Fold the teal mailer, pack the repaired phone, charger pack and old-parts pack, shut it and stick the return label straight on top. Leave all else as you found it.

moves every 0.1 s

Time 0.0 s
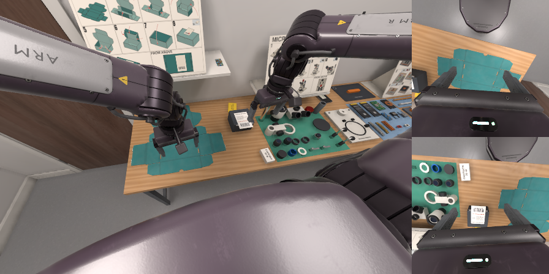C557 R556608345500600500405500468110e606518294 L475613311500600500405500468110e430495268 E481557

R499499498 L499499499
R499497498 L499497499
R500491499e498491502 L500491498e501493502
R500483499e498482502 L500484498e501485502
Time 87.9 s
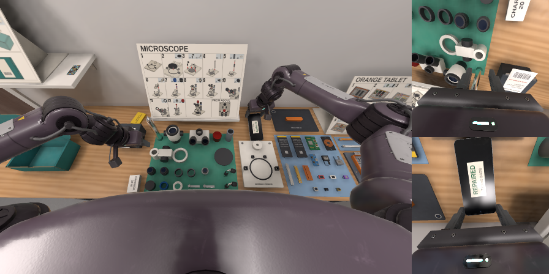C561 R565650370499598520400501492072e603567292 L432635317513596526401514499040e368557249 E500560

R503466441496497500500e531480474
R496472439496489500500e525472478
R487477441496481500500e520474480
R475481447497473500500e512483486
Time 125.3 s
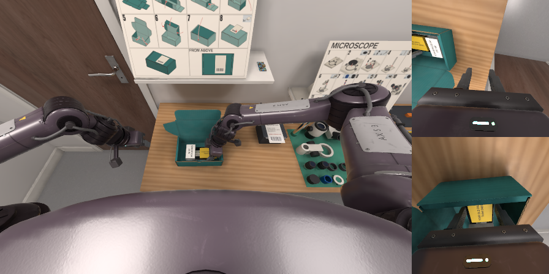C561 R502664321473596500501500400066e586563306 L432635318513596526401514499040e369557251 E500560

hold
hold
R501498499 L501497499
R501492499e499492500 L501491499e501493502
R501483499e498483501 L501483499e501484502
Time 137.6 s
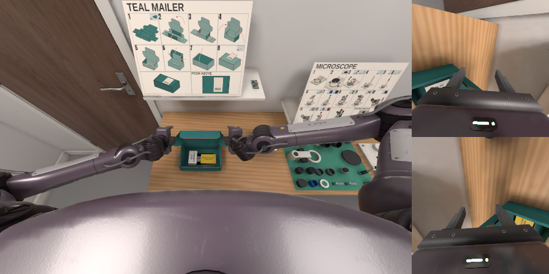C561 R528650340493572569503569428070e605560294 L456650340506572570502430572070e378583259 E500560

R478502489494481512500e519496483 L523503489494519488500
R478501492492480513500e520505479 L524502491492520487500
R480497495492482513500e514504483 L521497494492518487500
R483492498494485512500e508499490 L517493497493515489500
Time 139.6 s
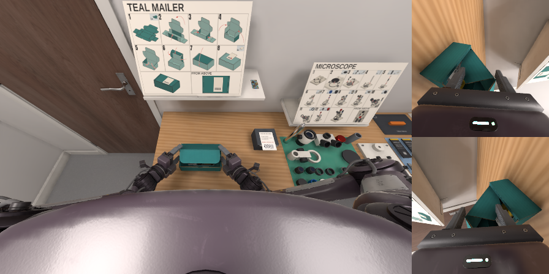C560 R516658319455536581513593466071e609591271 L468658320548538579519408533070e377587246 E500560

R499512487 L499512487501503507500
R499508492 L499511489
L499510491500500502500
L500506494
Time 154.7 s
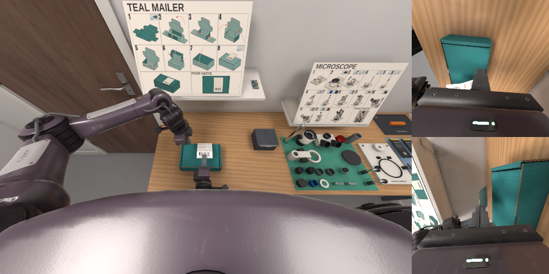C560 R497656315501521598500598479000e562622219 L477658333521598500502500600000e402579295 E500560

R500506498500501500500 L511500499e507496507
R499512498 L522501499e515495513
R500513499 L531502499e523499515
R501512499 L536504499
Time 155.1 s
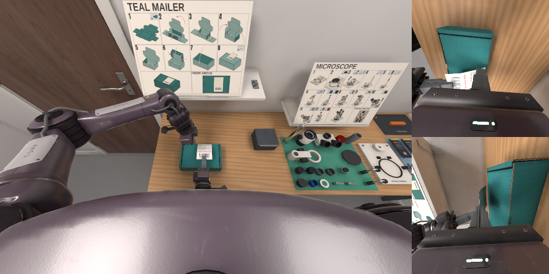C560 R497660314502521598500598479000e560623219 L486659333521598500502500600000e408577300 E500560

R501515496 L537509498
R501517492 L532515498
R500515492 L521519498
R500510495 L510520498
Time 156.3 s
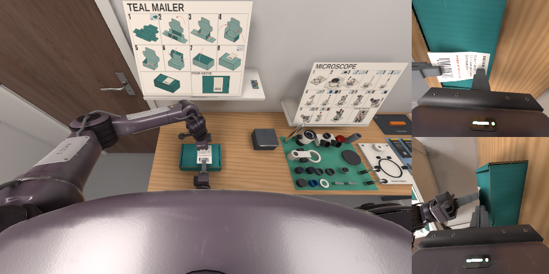C560 R497669312502521598500598479000e557623219 L500672333521598500502500600000e421584303 E500560

R500498499
R500497498
R500497495
R500497486
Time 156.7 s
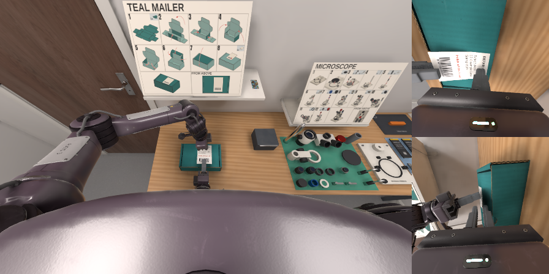C560 R496668312502521598500598479012e557623219 L500672333521598500502500600000e421584303 E500560

R501497477e501494483
R500495468e500491475 L500502499
R502492464500500500509e502489471 L500501499
R514491475e514490479 L500495498
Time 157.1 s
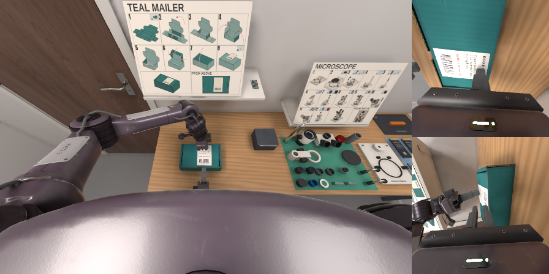C560 R497666299502521598500598479012e558619209 L500672333521598500502500600000e421584303 E500560

R528490490501500500524 L500489495
R542489496 L501488484
R551487496500500500519 L500492473
R554486495 L500499476
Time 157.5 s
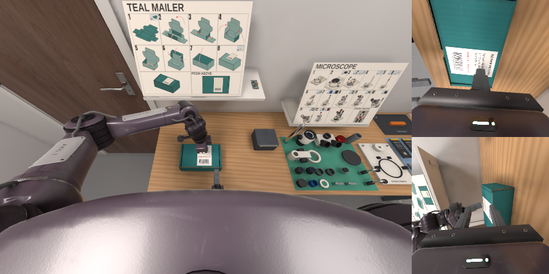C561 R514661295502521598500598479050e575614204 L500668326521598500502500600000e418584301 E500560

R552486495501500501510 L500506485
R544488496 L500511494
R533491498500500500500 L500513499
R518494499 L500508500
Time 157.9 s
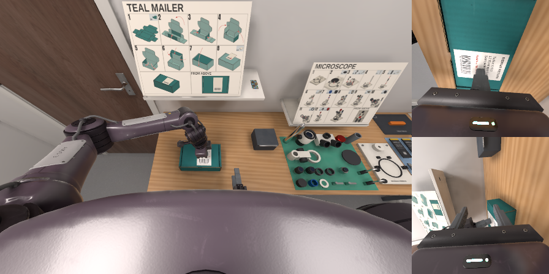C560 R533656294501521598499598479060e592605205 L499672323520598500502500600000e417587300 E500560

L500501499
L499496498
L499489495
L500486485
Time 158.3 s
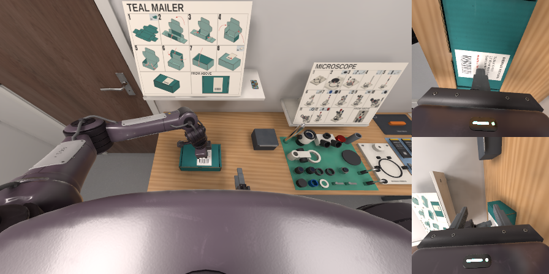C560 R534655294501521598499598479060e593604204 L499670322521598500502500600000e416586300 E500560

L500490474e492498498
L499499477
L499507487
L500513494
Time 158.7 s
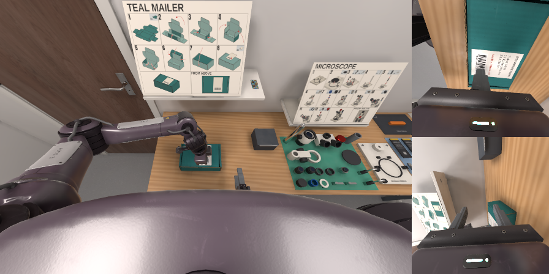C560 R534655294502521598499598479060e593604205 L499669314521598500502499600000e414586299 E500560

L500514498
L500508499
hold
hold
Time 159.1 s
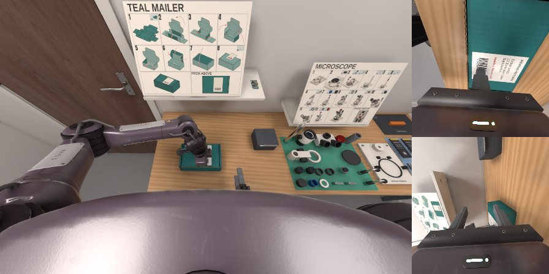C560 R534655294502521598499598479060e593604205 L499673314521598500502499600000e415588298 E500560

hold
L498489499500500500510
L494475498500500500520
L479469497
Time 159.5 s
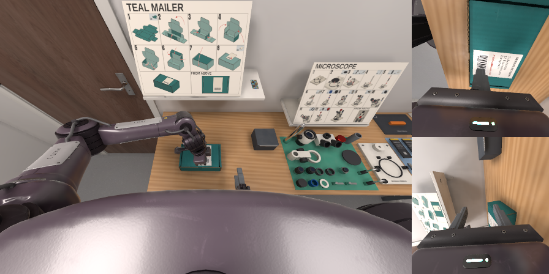C560 R534655294502521598499598479060e593604204 L497666313521598500502499600000e412586298 E500560

L462471494500500499531
L452477492
L448482492499500500523
L448483492e457477472
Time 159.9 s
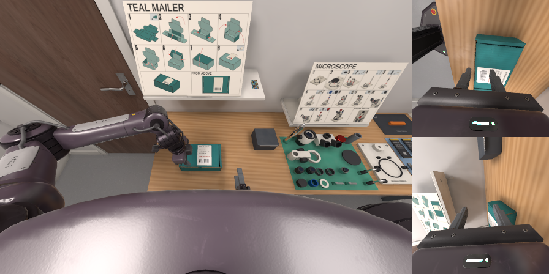C560 R534655294501521598499598479060e594604205 L479657311521598500502500600042e395578290 E500560

L449483492500500500511
L449484492
L450484492500500500507
L458486493
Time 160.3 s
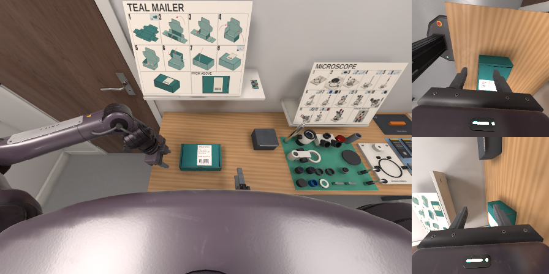C560 R534655294501521598499598479060e594604205 L453649307522598500502499600060e378568273 E500560

L468490494
L483494497
L496498499
hold
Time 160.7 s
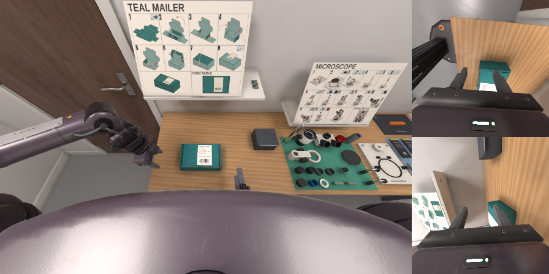C560 R535655294502521598499598479060e594604205 L447647306522598500502499600060e373563266 E500560

hold
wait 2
L501499499
L502499499
hold
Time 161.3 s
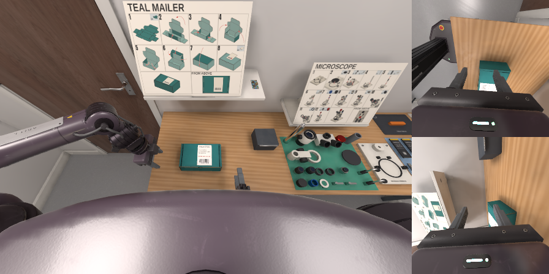C560 R534655294502521598499598479060e594604205 L447647306521598500502500600060e374563266 E500560

hold
hold
hold
hold
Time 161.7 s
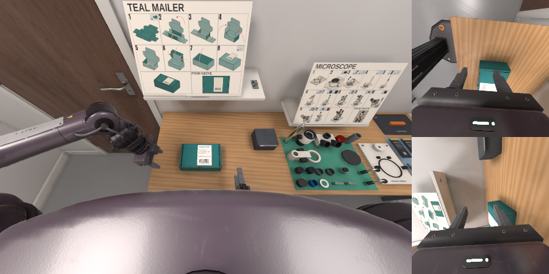C560 R534655294502521598499598479060e594604205 L447647306521598500502500600060e373563266 E500560

hold
hold
hold
hold
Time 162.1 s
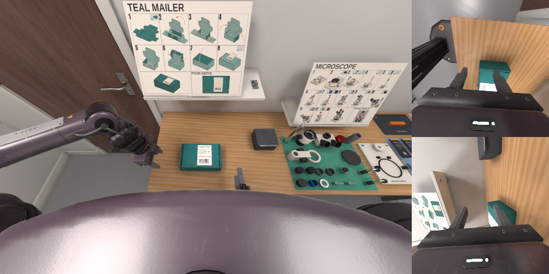C560 R534655294502521598499598479060e594604205 L447647306521598500502500600060e373563266 E500560

done
